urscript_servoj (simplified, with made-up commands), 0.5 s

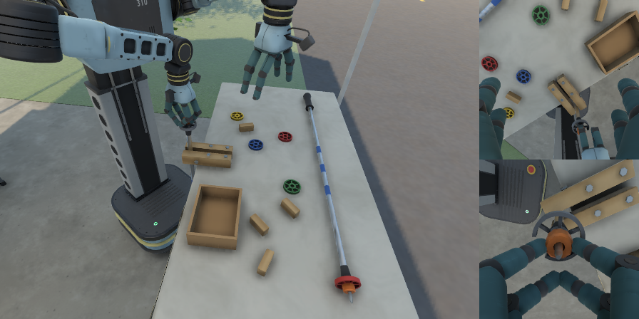R joints 104 19 -110 119 -85 71 -96, 330 -15 930, 0 -1 -100, 98 21 0, 19, tips 18 -18 130, 19 18 130, -19 5 126, -19 -5 126. L joints 113 13 -102 58 -68 96 -46, 562 79 1117, 0 0 -100, 0 -100 0, 112, tips 19 66 131, 19 -66 131, -19 -66 131, -19 66 131. Torso joints 706. Base. Camera 880 -406 1399, -45 57 -69, 75 66 6
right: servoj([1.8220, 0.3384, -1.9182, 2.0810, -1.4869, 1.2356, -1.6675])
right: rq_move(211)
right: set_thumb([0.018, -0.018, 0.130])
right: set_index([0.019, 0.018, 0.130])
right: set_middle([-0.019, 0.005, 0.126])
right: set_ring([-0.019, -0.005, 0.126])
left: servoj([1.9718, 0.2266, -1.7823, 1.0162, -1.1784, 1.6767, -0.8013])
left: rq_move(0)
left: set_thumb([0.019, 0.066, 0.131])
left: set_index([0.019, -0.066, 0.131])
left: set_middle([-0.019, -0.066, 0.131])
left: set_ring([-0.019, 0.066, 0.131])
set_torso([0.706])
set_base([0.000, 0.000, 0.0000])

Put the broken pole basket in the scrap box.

right: servoj([1.7965, 0.3081, -1.8845, 2.0059, -1.4770, 1.2656, -2.7208])
right: rq_move(245)
right: set_thumb([0.019, 0.006, 0.118])
right: set_index([0.019, -0.018, 0.108])
right: set_middle([-0.019, -0.016, 0.111])
right: set_ring([-0.019, 0.016, 0.111])
left: servoj([1.9722, 0.2271, -1.7822, 1.0173, -1.1783, 1.6767, -0.8008])
set_base([0.000, 0.000, 0.0002])
